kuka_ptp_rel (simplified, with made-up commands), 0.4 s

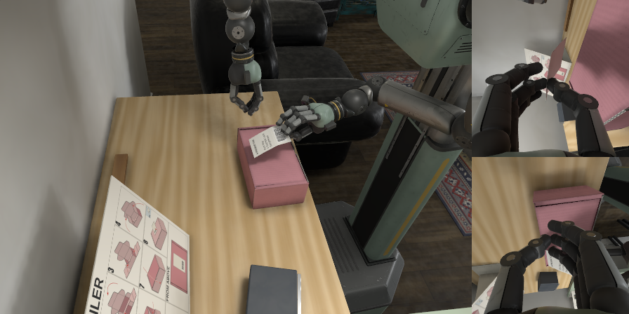R joints 88 36 -108 108 -64 2 -17, 448 -120 195, -10 18 -98, -99 3 11, 0, tips 0 -7 145, 23 6 146, 0 7 147, -23 2 146. L joints -23 -4 -64 95 74 13 -6, 364 -4 183, 96 22 -16, -16 0 -99, 0, tips 0 2 143, 23 -20 146, 0 -10 144, -23 -20 147. Torso joints 874. Base. Camera 682 701 852, -17 -68 -72, -98 21 3

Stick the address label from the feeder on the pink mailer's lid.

R: PTP_REL {A1 0.03, A2 0.09, A3 0.02, A4 0.17, A5 -0.01, A6 -0.05, A7 0.06}
L: PTP_REL {A1 0.69, A2 -0.61, A3 -0.95, A4 -1.07, A5 1.09, A6 -0.20, A7 0.29}
